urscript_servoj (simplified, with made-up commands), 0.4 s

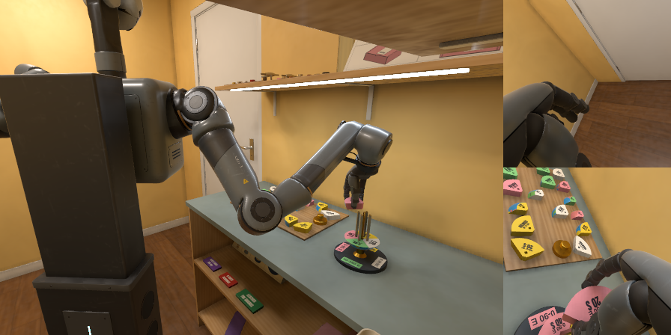R joints -27 26 69 113 63 -98 -36, 163 -649 191, -9 2 -100, 99 -12 -10, 72, tips 16 32 124, 27 87 124, 6 153 101, -16 87 121. L joints -31 75 55 131 84 -82 23, 416 444 408, 0 -1 -100, -100 -1 0, 96, tips 17 13 122, 29 -106 123, 6 -107 125, -18 -107 121. Torso joints 751. Base. Camera -580 -383 495, 97 6 -25, 6 -100 -1
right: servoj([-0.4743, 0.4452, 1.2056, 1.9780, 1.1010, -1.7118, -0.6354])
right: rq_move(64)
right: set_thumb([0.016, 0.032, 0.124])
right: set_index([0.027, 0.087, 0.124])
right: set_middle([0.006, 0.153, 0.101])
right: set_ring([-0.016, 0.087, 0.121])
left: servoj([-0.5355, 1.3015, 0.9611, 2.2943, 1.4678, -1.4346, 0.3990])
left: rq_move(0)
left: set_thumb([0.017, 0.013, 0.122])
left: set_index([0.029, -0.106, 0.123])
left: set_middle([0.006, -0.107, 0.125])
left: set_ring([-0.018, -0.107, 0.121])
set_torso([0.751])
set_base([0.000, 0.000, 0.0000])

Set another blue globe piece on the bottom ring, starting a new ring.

right: servoj([-0.4743, 0.4386, 1.1985, 1.9679, 1.0946, -1.6994, -0.6480])
right: rq_move(104)
right: set_thumb([0.017, 0.040, 0.122])
right: set_index([0.026, 0.081, 0.124])
right: set_ring([-0.016, 0.086, 0.121])
set_base([0.000, 0.000, -0.0002])
